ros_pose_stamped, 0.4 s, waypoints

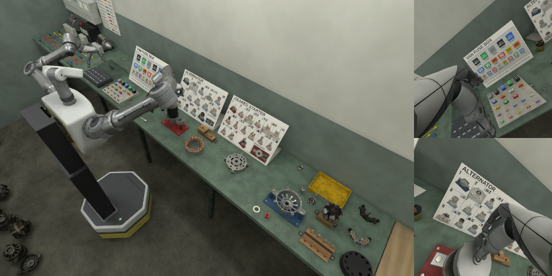R 621 -195 233, 0 0 -100, 99 -16 0, 8, tips 17 33 122, 18 69 123, 7 47 80, -11 43 71. L 432 458 305, 0 0 -100, -100 0 0, 104, tips 9 10 133, 25 -112 135, 6 -113 135, -11 -113 131. Base. Camera -165 -1180 1254, 49 43 -76, 68 -74 2
right_pose: {position: {x: 0.6213, y: -0.1955, z: 0.2334}, orientation: {x: 0.762, y: 0.648, z: 0.001, w: 0.000}}
right_gripper: {position: 0.0084}
right_thumb: {thumb_x: 0.0168, thumb_y: 0.0333, thumb_z: 0.1221}
right_index: {index_x: 0.0180, index_y: 0.0688, index_z: 0.1234}
right_middle: {middle_x: 0.0070, middle_y: 0.0470, middle_z: 0.0799}
right_ring: {ring_x: -0.0108, ring_y: 0.0433, ring_z: 0.0711}
left_pose: {position: {x: 0.4318, y: 0.4577, z: 0.3049}, orientation: {x: -0.707, y: 0.707, z: -0.002, w: 0.001}}
left_gripper: {position: 0.1037}
left_thumb: {thumb_x: 0.0088, thumb_y: 0.0099, thumb_z: 0.1331}
left_index: {index_x: 0.0249, index_y: -0.1125, index_z: 0.1348}
left_middle: {middle_x: 0.0065, middle_y: -0.1126, middle_z: 0.1353}
left_ring: {ring_x: -0.0114, ring_y: -0.1133, ring_z: 0.1313}
base: {forward: 0.0000, left: 0.0000, turn_left: 0.000}

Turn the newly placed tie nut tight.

right_pose: {position: {x: 0.6211, y: -0.1958, z: 0.2311}, orientation: {x: 0.762, y: 0.647, z: 0.001, w: 0.000}}
right_gripper: {position: 0.0083}
right_thumb: {thumb_x: 0.0165, thumb_y: 0.0340, thumb_z: 0.1223}
right_index: {index_x: 0.0179, index_y: 0.0685, index_z: 0.1233}
right_middle: {middle_x: 0.0069, middle_y: 0.0471, middle_z: 0.0795}
right_ring: {ring_x: -0.0108, ring_y: 0.0432, ring_z: 0.0711}
left_pose: {position: {x: 0.4316, y: 0.4573, z: 0.3052}, orientation: {x: -0.707, y: 0.707, z: -0.002, w: 0.000}}
base: {forward: 0.0000, left: 0.0001, turn_left: 0.000}
